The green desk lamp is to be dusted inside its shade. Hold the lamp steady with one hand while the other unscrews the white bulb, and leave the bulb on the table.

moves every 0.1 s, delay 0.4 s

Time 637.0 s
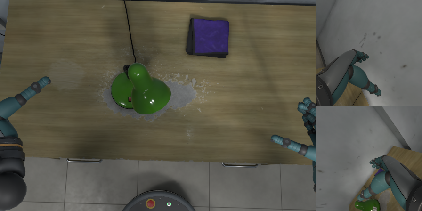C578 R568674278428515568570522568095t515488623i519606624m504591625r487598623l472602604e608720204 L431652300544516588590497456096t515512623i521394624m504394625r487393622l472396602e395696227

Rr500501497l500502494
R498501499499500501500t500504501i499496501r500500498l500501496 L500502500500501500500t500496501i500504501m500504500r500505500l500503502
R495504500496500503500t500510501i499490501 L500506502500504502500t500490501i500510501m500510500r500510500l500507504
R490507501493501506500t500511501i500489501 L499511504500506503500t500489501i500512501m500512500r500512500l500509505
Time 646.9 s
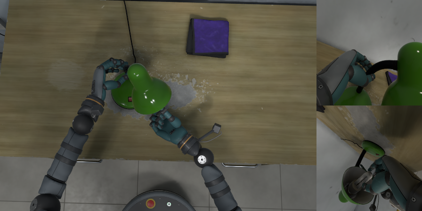C578 R496762305441448562452584525024t515519624i515574625m506543574r490540565l478539558e560764206 L472758334580537547541522412016t516470624i520439625m504439625r488443622l472444609e418746228

R500499499500499501500t500504500i500496500
R500500499t500504500i500496500
Rt500504500i500496500 Lt503466484i500520492r500506497
Rt500504500i500496500
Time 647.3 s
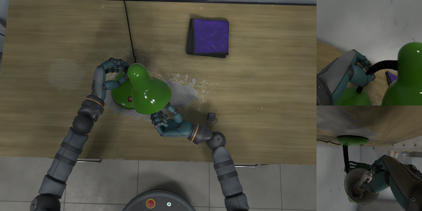C578 R496761305441447561423560479017t515524624i515570625m506543574r490540566l478539560e559761215 L472758334580537547541522412016t516470624i520439625m504439625r488443622l472444609e418746228

R500500499500501499500t500499500i500496500
R500500499502503497500t500504499i500496499l501500499
R500500498507506493500t501511497i501491497m500501498r500501498l501500498
R500500499517515482500t501514496i501489496m500500497r500500497l501500497
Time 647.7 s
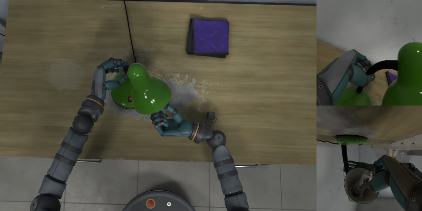C578 R496761305441447561423559478011t515528625i515565625m506543574r490540566l478539560e559760216 L472758334580537547541522412016t516470624i521439625m504439625r487444622l472444609e418746228

R500501499525523473500t501511497i501493498m500500497
R501500498526523473500t500512496i501492497m500500497r500500497l501500497
R501500498522520476500t500514496i502489497m500500497r500500497
R500500498521519478500t499515495i502485495m500500497l500500498e488507485
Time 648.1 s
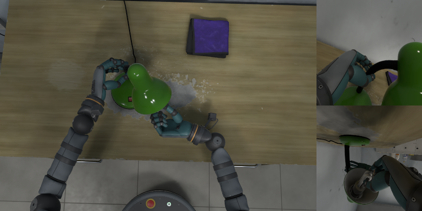C578 R496761305441447561427568489008t516530624i515562625m507544573r490540565l479539559e560761214 L472758334580537547541522412016t516470624i522440625m505439625r487444621l472444609e419746228

R501500498522520477500t499517494i503483494m500500497r500500497l500500498e464512477
R501500498523522475500t499518494i503480493m500500497l500500498
R501501499526524472500t499518494i504479492m500500497r500501497l500501498
R501501499528526470500l500500498
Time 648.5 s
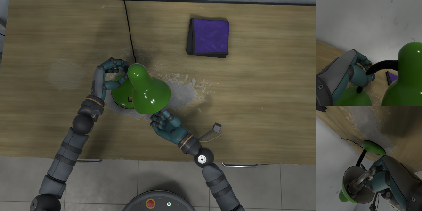C578 R496761305441447561462585537007t517531624i515564625m507544569r490540561l479539555e561763206 L472758334580537547541522412016t516470624i522440625m505439625r487444621l472444609e419746228

R501501498521520478500t500508498i502491498r500500499l500500499e480499500
R501500499508508491500t500499500i499501500m500500502r500499501l500499501
R502500500500501499500t500498500i499502500m500500502
R502500499498499502500t500498500i499503500
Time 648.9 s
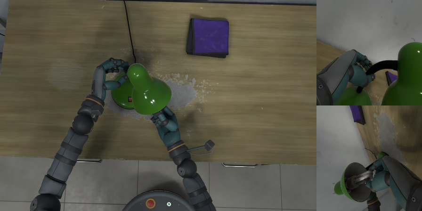C578 R496761305441446561513568572005t517533623i516562625m507544565r490540558l479540553e546767196 L472758334580537547541522412016t516470624i522440625m505439625r487444621l472444609e419746228

R501500499498498502500t500498500i500503500
R501500500498498502500t500497500i500503500
R501500500490491511500t500491500i500507500m500500502r500500502l501500502
R501500500478481523500t499491500
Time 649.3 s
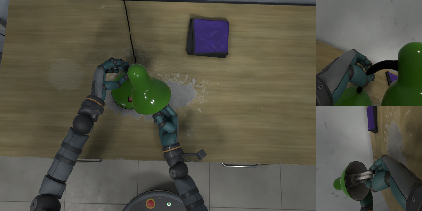C578 R496761304441447561530556577008t516531624i515565625m507543566r491540559l478539553e541767195 L472758334580537547541522412016t516470624i522440625m505439625r487444621l472444609e419746228

R501499499473475529500t499493501m499500506r500501504l500501504
R501499499473475529500t499496501r500501504l500500504
R501501499473475528500i500501500m500500505l500500503
R501501499472474528500
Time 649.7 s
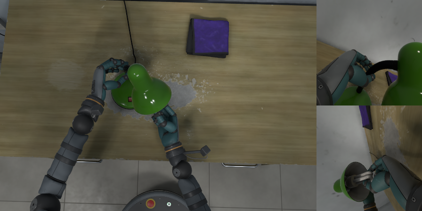C578 R496762305442447561514568572016t516526624i515570625m507543568r491540560l479539555e542767195 L472758334580537547541522412016t516470624i522440625m505439625r487444621l472444609e419746228

R501499500472473529500t500506500i500497500r499500502l500500501
R501498500471473531500
R501498499474476528500t500506500i500496501
R501497498486486516500t500505500i500496501r500500501
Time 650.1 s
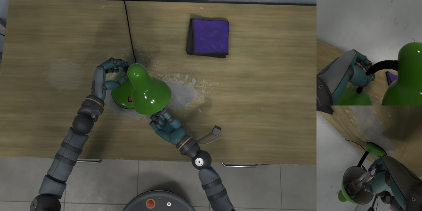C578 R496762305442447562458585532023t515520625i515573625m506543573r491540564l479539559e556765202 L472758334580537547541522412016t516470624i522440625m505439625r487444621l472444609e419746228

R500498498496496505500t500504500i500496500
Rt499505500i500493500
Rt499504500i500493500
Rt500501499i500498499
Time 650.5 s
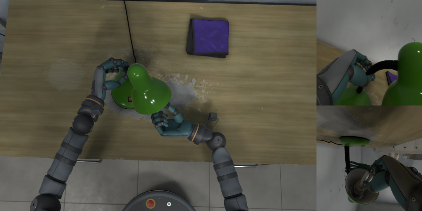C578 R497762305441447561424561480016t516526625i515570626m507543574r490540566l478539559e559761214 L472758334580537547541522412016t516470624i522440625m505439625r487444621l472444609e419746228

Rt501510497i501491497m500500499r500500499l501500499
R500499499t502518494i503483494m500500497r500500497l501500497
Rt502520494i503482494
Rm500500497r500500497
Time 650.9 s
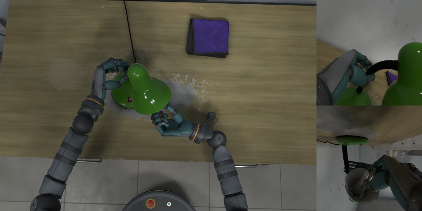C578 R497762305441447561423560478010t515529625i515566626m507543574r490540566l478539559e558761215 L472758334580537547541522412016t516470624i522440625m505439625r487444621l472444609e419746228

Rt501511497i501490497m500500497r500500497l501500498
Rt501509498i501491498m500500497l501500498
Rm500500497r500500497l500500498
Rm500500497r500500497l500500498
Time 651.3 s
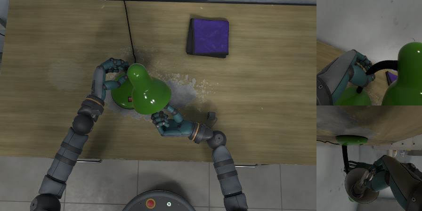C578 R497761305441447561423560478007t515531624i516564625m507543572r490540563l479539557e558761215 L472758334580537547541522412016t516470624i522440625m505439625r487444621l472444609e419746228

R500499499m500500497l500500498
R500500499510508490500t501510497i501491497m500500497r500501497l500501498
R500501499523520476500
R500501499529527469500m500501498l500501499
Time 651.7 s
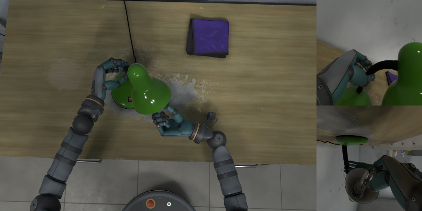C578 R497762305442447561423560478008t515531624i516564626m507544568r490540560l479539555e558761215 L472758334580537547541522412016t516470624i522440625m505439625r487444621l472444609e419746228

R501500499529527468500t500512497i502489497m500501498r500501499l500501499
R501499499528525471500t499514496i502486496e490507481
R501498499525522475500t499516495i503483495r500501499l500501499
R501498499523521476500t498508498i502490497r499501499
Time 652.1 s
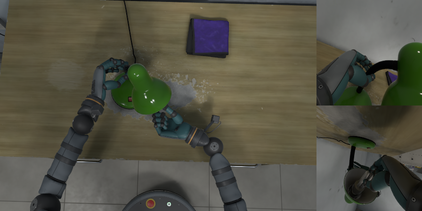C578 R496762305441447561438578508008t517531624i515564625m507544565r490541557l479540552e559762210 L472758334580537547541522412016t516470624i522440625m505439625r487444621l472444609e418746228

R501499499525523474500t498510497i502487496
R501499499529526470500t498511496i502485495
R501499499522520477500t500505498i501493498e478500500
Rt501500500i500501500r501500500
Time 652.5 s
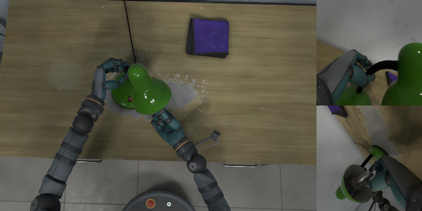C578 R496762305441447561484581556007t517533624i515565626m507545563r490542557l478541551e555766200 L472758334580537547541522412016t516470624i522440625m505439625r487444621l472444609e419746228

Rt501499500
R502498499499499501500t500498500i500502500e503499503
R501499499498498502500t501497500i501502500e504499503
R501499499497498503500t501496500i501503500
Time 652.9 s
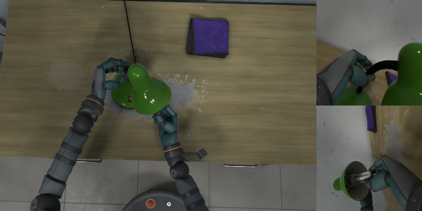C578 R496762305441447561530555578008t516532624i515565625m507545563r490542556l478542551e541767195 L472758334580537547541522412016t516470624i522440625m505439625r487444621l472444609e419746228

R501500499490491511500t500491500i501508500m500499505r500498503l500499501
R501501499479480523500t499491501i500506500m500499506r500498506l501498505
R501500499473475529500t498493501i499503500m499500506r499500505l500498504
R500499499472475528500m499500506r499500503l501498504
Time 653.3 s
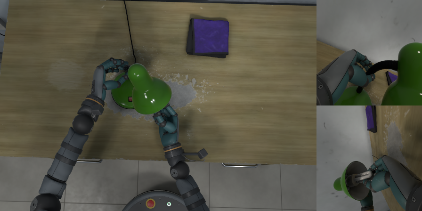C578 R496762305441447561528557577012t517530624i515568625m507545563r491542556l478542551e542767196 L472758334580537547541522412016t516470624i522440625m505439625r487444621l472444609e419746228

R500500499472475528500m500500505r500500502l500499504
R500500499471474529500m500500502r500500502
R500499499471473531500t499507500i500495500m500500502r500500504l500500503
R500498499471472532500
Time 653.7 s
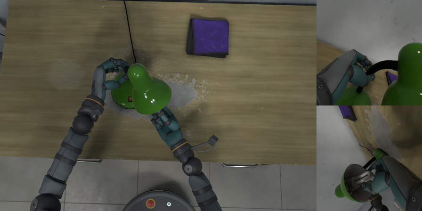C578 R496762305442446561484581556024t516521625i515574625m506544569r490541561l478540555e549767197 L472758334580537547541522412016t516470624i522440625m505439625r487444621l472444609e419746228

R500497498475476527500t500506500i500494500m500500502
R501497498487488515500t500506500i500494500
Rt500505500i500494500
Rt500505500i500494500
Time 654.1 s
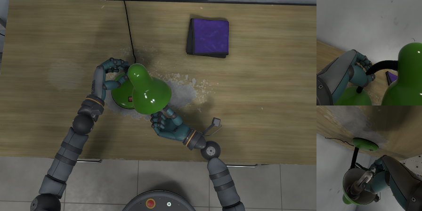C578 R496762305441447562434575502020t515523625i515572626m506543573r490540565l478539559e559763208 L472758334580537547541522412016t516470624i522440625m505439625r487444621l472444609e419746228

Rt500501500i500498500
Rt501507498i501492498m500500499r500500499
Rt501515495i502486495m500500497r500500497l501501498
R500500499505504495500t502522492i504479492
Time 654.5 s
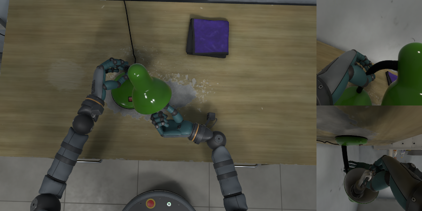C578 R496762305442447562423560478010t515529625i515566626m506543574r490540566l478539559e558761215 L472758334580537547541522412016t516470624i522440625m505439625r487444621l472444609e419746228

R500501499517515481500m500500497r500500497l501501497 Li498521492r502506498
R500501498527524471500t501521493i503480493m500500497r500500497
R501501497528525470500t501522492i502479492m500500497l500500498
R501501498526524472500i503479492m500500497r500500497l500500498
R501500498525523473500i504478492m500500497l500500498e484508481
R501500497525522474500m500500497r500501497l500501498
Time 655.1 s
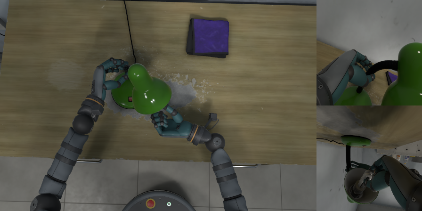C578 R496762305441447561429571494006t516532624i516563625m506544571r490540563l479540557e559762211 L472758334580537547541522412016t516470624i522440626m505439625r487444621l472444609e419746228

R501500498525522474500
R502500499527525470500t500519493m500500497r500501497l500501498
R502500499527526470500t500513496i502484495m500500498r500500499e468501494
R501500498516516483500t500504499i500496499m500500501r500500501l500499500
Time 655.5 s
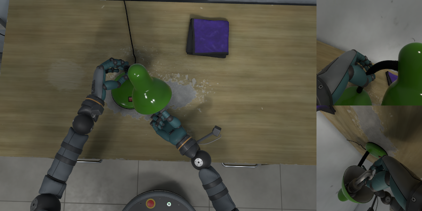C578 R496762305442446561471584546006t517533624i516564625m507544568r490540560l479540555e557765202 L472758334580537547541522412016t516470624i522440626m505439625r488444621l472444609e419746228

R502500498504504496500t500499500i500501500l500499501
R502499499499499501500t500498500i501502500r500500501
R501499499498499501500t500497500i501502500
R501500499498499502500t500497500i500502500
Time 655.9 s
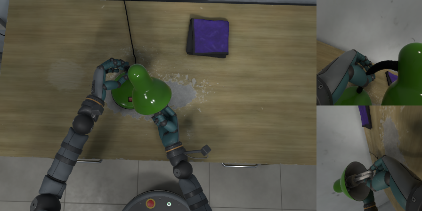C578 R496762304441447561525559577004t516534624i516563625m507544564r490541557l478541552e542767196 L472758334580537547541522412016t516471624i523440626m505440625r488444621l472444609e419746228

R501500499495495506500t500492500i500506500m500500502r500499502l501500502
R501500500484486516500t500490501i500509500m500500505r500499504l501499504
R501500500475477526500t499491501i499506500m500500506r500499504
R501499499473474529500m500500505r500500504l500499504e534496517
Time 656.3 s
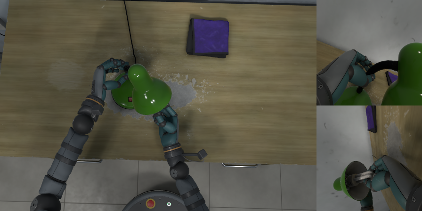C578 R496762304441447561529556577008t516532624i516566625m507544566r490541559l478540553e541767195 L472758334580537547541522412016t516471624i523440626m505440625r488444621l472444609e419746228

R501500499473475528500r500500503l500500502e543491526
R500501499472475528500m500500502l500500502
R501501500471474529500t500503500i500499500r500500502
R501499500471474531500t500507500i500495500
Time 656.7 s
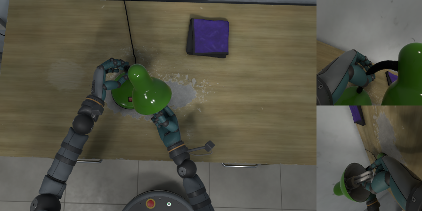C578 R496762304442447561499576565021t516523624i516574625m507544571r490540562l479539556e546767196 L472758334580537547541522412016t516471624i523440626m505440625r488444622l472444609e419746228

R501498499471473531500 Lt503465485i497521491r500505498
R500497498480481522500t500506500i500495500
R501497499492492510500t500505500i500494500
Rt500505500
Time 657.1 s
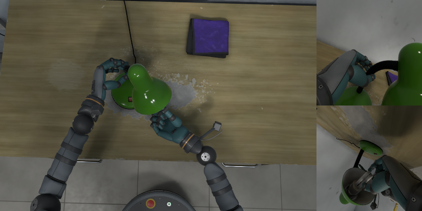C578 R496763305441448562446582518023t515521625i515574625m507544574r490540565l479539559e560764207 L472758334580537547541522412016t516471624i522440626m505440625r488444621l472444609e419746228

Rt500505500i500494500 Lt505464484i502520491m500510496
R499500498t501506498i501494498
Rt501514495i502486495m500500497r500500498l500501498
Rt502522491i503479492r500500497l501500497
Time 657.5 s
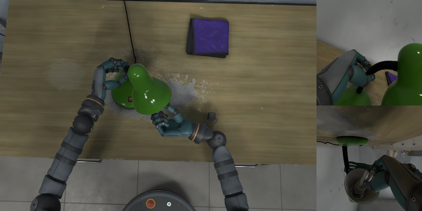C578 R497762305442447561423560478013t515528625i515568626m507544574r490540566l479539559e559761215 L472757334580537547541522412016t515471624i518440626m504440625r488444621l472444609e419746228

Rt502523492i503479493m500500497l501501497
R500500498504503495500m500500497r500500497l501501498
R500501498516514482500m500500497r500500497l500500498
R500502498527524472500t501522492m500500497l500500498
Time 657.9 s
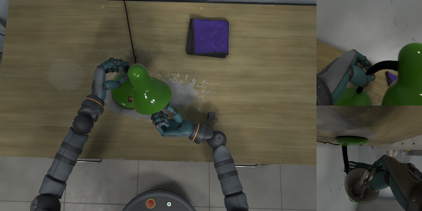C578 R497762305442447561423559478009t515530625i515565625m507544574r490540566l478539559e559761215 L472758334580537547541522412016t516471624i521440626m504440625r488444621l472444609e419746228

R501501499531528468500m500500497r500500497l500500498e498509474
R501501499530528468500
R501499498527525472500t499521492m500500497r499500497l500501498
R501499498524521475500e467509479
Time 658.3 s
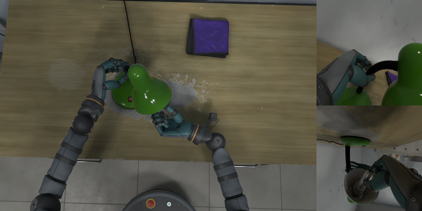C578 R497762305441447561429570492007t517531624i515563625m507544569r491540562l479540556e560762212 L472758334580537547541522412016t516471624i521440626m504440625r488444621l472444609e418746228

R501499499523521475500t498519493i504478492m500500497r500501498l500501498
R501500500527525471500
R502500499526525472500t499512496i503485495
R501499498514514485500t500503499i500497499m500500501r500499500l500500501
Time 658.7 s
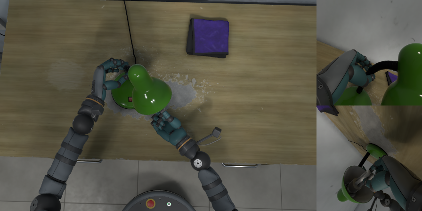C578 R497762305442446561474584548006t518533624i515565625m507544566r490540559l479540553e557765202 L472758334580537547541522412016t516471624i521440626m504440625r488444621l472444609e419746228

R501498499503503497500t501499500i500501500r499499501
R502499499499499501500t501498500i500502500
R502499499499499502500t501498500i500501500
R501499499498498502500t501497500i500502500
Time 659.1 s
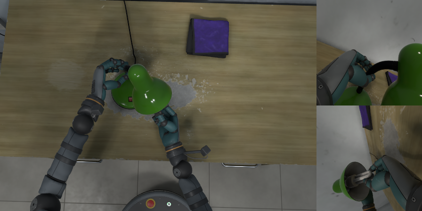C578 R496763305441447561527559577006t517533623i515565625m507544563r491541557l478541552e542767196 L472758334580537547541522412016t516471624i521440626m504440625r488444621l472444609e419746228

R501499499494494506500t499492501i500506500m500500503r500500502l500499501 Lt503465484
R502500500483485518500t498490501i500508500m500500506r500500503
R501501500474477528500i500506500m499500506r500499504l501498503
R500499499471473531500t498495500i500501500m499500506r500500502l501498503e536495518
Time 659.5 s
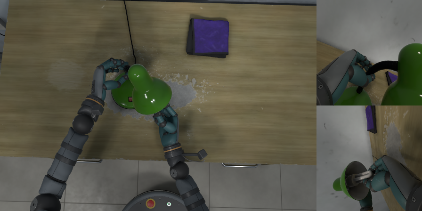C578 R497762304442447561529557577010t518531623i515568626m507544565r490540558l478541553e542767196 L472758334580537547541522412016t516471624i521440626m504440625r488444621l472444609e419746228

R500500499471473530500r500501504l501498503
R500500499470473530500r500501504l501499502
R501500499470472531500t499504500i500496500m500500502l500501503
R501498499470472532500t500505500i500494500l500501503
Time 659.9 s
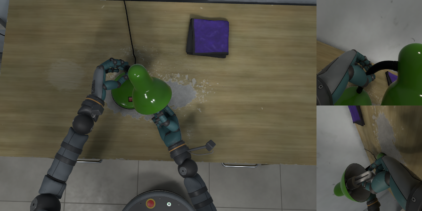C578 R497762305442447561497577564022t516522624i515575626m507544570r490539561l478540554e548767197 L472758334580537547541522412016t516471624i521440626m504440625r488444621l472444609e419746228

R501497499473475529500i500494500
R500497498485485518500t500504500i500494500
Rt500503500i500494500
Rt500503500i500494500
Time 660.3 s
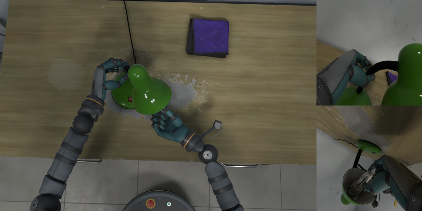C578 R497763305441448562442580512023t515521624i515574626m506543573r490540565l479538558e559763207 L472758334580537547541522412016t516471624i521440626m504440625r488444621l472444609e419746228

Rt500504500i500498499
Rt500504500i500499499
Rt500504500
Rt500502499i501495499
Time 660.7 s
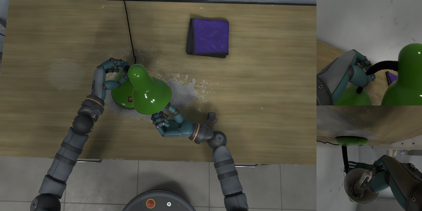C578 R497762305442447561423559478014t515527624i515567626m506543574r490540566l479539560e559761215 L472758334580537547541522412016t516471624i521440626m504440625r488444621l472444609e419746228

R500500499502502497500t500507498i501489498m500500497r500500498l500500498
R500500499507507492500t501511496i502485496r500500497l501500497
R501501499517516482500t501512496m500500497
R501501499526523473500t500513496i502487496m500500497r500500497l501501497
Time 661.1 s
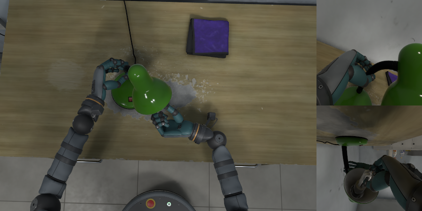C578 R497762305441447561423560478010t515530625i515566625m506544575r490540566l479539560e559761215 L472758334580537547541522412016t516471624i521440626m504440625r488444621l472444609e419746228

R501501498529526469500t499514496i502487496m500500497r500500497e498508475
R502501498529527469500t500517495i503483494m500500497l500500498
R502499498527525472500t500519494i503480493m500500497r500500497l500500498
R502499497525523474500t500520493i503477491m500500497l500500498
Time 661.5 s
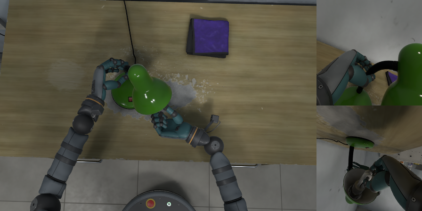C578 R496762305441447561434575503008t517531624i515563625m506544571r490540563l479539557e559762211 L472758334580537547541522412016t516471624i521440626m504440625r488444621l472444609e419746228

R502500498525523473500i504477491m500500497r500501497l500501498
R502500498528526470500t500518494i504477491m500500497l500501498
R502501498524522475500t500510497i502487496m500500499r500500499l500500499e478500499
R502500498511511488500t501500500i499500500m500500501r500499501l500499501
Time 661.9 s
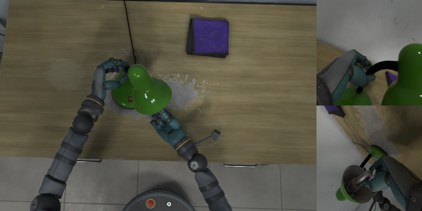C578 R496762305442446561482582555006t517533623i515564625m506544568r490540560l479540554e556766201 L472758334580537547541522412016t516471624i521440626m504440625r488444621l472444609e419746228

R502500498501502498500t500499500i499502501m500500502
Rt500498500i500503500
R502500499498499502500t500497500i500502500
R501500500497498503500t500497500i500502500
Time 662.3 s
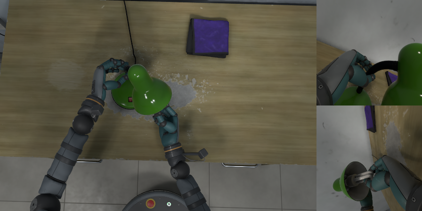C578 R496762304441446561530555578005t516533623i515563625m506544565r490540558l478540552e543767196 L472758334580537547541522412016t516471624i521440626m504440625r488444621l472444609e419746228

R501500500492493508500t500491501i500508500m500500502r500500502l501500502
R501500500481483520500t499491501i500507500r500500503l501499502
R501500499473476528500t499492501m500500502r500500503l501499503e527499510
R500499499473474529500m500500506r500500502e539495521
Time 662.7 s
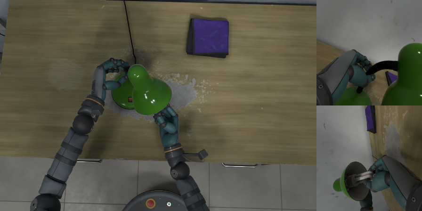C578 R497762304442447561528557577010t516531623i515567625m506544567r490540559l478540554e542767195 L472758334580537547541522412016t516471624i521440626m504440625r488444621l472444609e419746228

R500501500473475528500r500500502l500500502e536491525
R500501500471474529500t500499500r500500502l500500502
R500499499471473531500t500505500i500496500r500501503l500500503
R501499499471473532500t500506500i500494500r500501503
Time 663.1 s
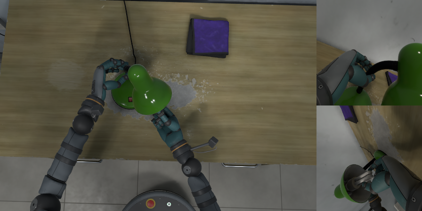C578 R497763304442447562487581558022t515522625i515574626m506544569r490539562l479539556e548767197 L472758334580537547541522412016t516471624i521440626m504440625r488444621l472444609e419746228

R501498499473475529500
R500497499484485518500t500505500i500494500
Rt500505500i500494500
R499500498500499500500t499505500i500494500
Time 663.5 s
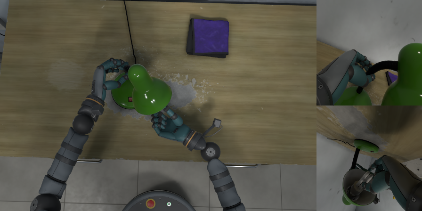C578 R497763305441447562436577505020t515523625i515572626m506544574r490540565l479539559e560763207 L472758334580537547541522412016t516471624i521440626m504440625r488444621l472444609e419746228

Rt499500500
Rt500509497i501491497m500500499r500500499l500501499 Lt502465484
Rt502518494i503483494m500500497r500500497l501500497
R500499499501500500500t503527490i504476490
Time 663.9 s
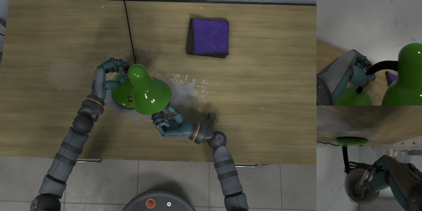C578 R497763305442447562423559478011t515528625i515566626m507544574r490540566l479539560e559761215 L472758334580537547541522412016t516471624i521440626m504440625r488444621l472444609e419746228

R500500499503502498500m500500497r500500497l501500497
R500500498507506493500t501516495i502485495m500500497r500500497l501500497
R500501498517516481500m500500497
R500502499526524472500t500518494i503484494m500500497r500500497l500500498e500510474
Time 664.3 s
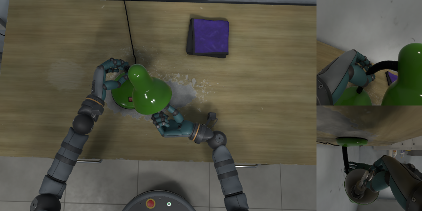C578 R497763305441447561423560478008t515530624i516563625m507544572r490540564l479539558e559761215 L472758334580537547541522412016t516471624i521440626m504440625r488444621l472444609e419746228

R501501499530527468500t501522492i504480492m500500497r500500497l500500498
R501501499530528467500t501525490i505476490m500500497l500500498e490508477
R501500498530527468500t501528489i505472488m500500497r499501497l500501498
R501499499530527469500t502532485i503467483m500500497
